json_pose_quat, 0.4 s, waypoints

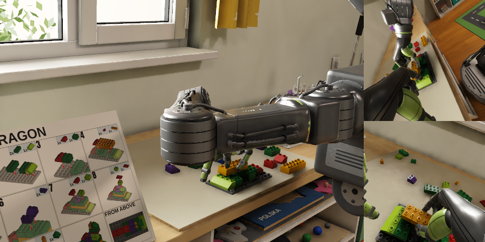R 387 59 59, 1 33 -94, 100 1 2, 16, tips 15 25 124, 15 65 125, 6 45 63, -10 43 56, -22 42 51. L 330 201 93, 1 0 -100, -18 98 0, 72, tips 15 12 123, 15 -105 124, 7 -44 74, -10 -40 66, -22 -39 60. Base. Camera -398 1085 558, 67 -69 -28, -70 -71 6
{"right": {"position": [0.387, 0.059, 0.059], "rotation": [0.113, -0.692, -0.702, -0.124], "gripper": 0.016, "thumb": [0.015, 0.025, 0.124], "index": [0.015, 0.065, 0.125], "middle": [0.006, 0.045, 0.063], "ring": [-0.010, 0.043, 0.056], "little": [-0.022, 0.042, 0.051]}, "left": {"position": [0.330, 0.201, 0.093], "rotation": [0.004, -0.091, 0.996, 0.000], "gripper": 0.072, "thumb": [0.015, 0.012, 0.123], "index": [0.015, -0.105, 0.124], "middle": [0.007, -0.044, 0.074], "ring": [-0.010, -0.040, 0.066], "little": [-0.022, -0.039, 0.060]}, "base": [0.000, 0.000, 0.000]}

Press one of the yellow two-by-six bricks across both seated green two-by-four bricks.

{"right": {"position": [0.387, 0.058, 0.062], "rotation": [0.112, -0.692, -0.703, -0.122], "gripper": 0.001, "thumb": [0.012, 0.042, 0.119], "index": [0.018, 0.049, 0.120]}, "left": {"thumb": [0.015, 0.013, 0.123], "middle": [0.006, -0.044, 0.073], "ring": [-0.010, -0.040, 0.065], "little": [-0.021, -0.039, 0.060]}}
